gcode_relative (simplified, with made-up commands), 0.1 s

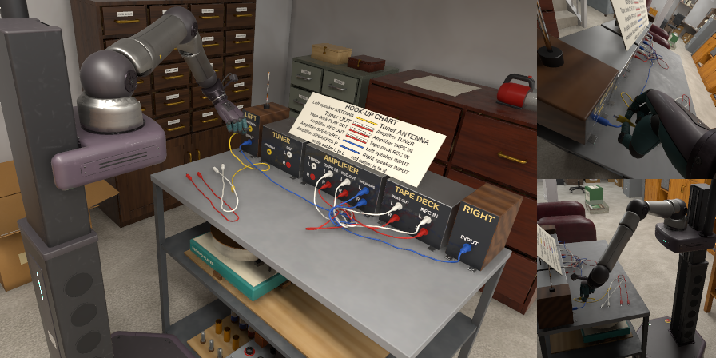R 645 235 96, 26 0 -97, 0 -100 0, 0, tips 18 35 105, 19 56 108, 6 45 62, -10 43 56, -22 42 51. Base. Camera -348 -902 697, 64 62 -46, 72 -69 6

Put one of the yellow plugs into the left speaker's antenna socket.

G91 G1 X0.0 Y0.0 Z0.0 A0.0 B0.0 C0.0 S0.0
